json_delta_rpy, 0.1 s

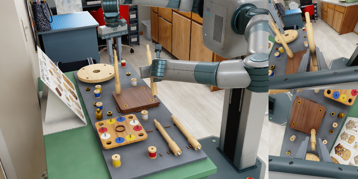R 629 -39 224, 0 0 -100, 98 19 0, 31. L 500 100 192, -19 -87 -46, -98 19 4, 19. Base. Camera 917 1204 749, -25 -84 -48, -95 31 -5

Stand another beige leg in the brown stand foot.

{"right": {"position": {"x": -0.5, "y": -0.4, "z": 0.0}, "rotation": {"roll": 0.1, "pitch": -0.1, "yaw": 11.8}}, "left": {"position": {"x": -0.1, "y": -20.3, "z": 2.1}, "rotation": {"roll": -4.3, "pitch": 0.9, "yaw": -0.6}, "grip": 0.00}}
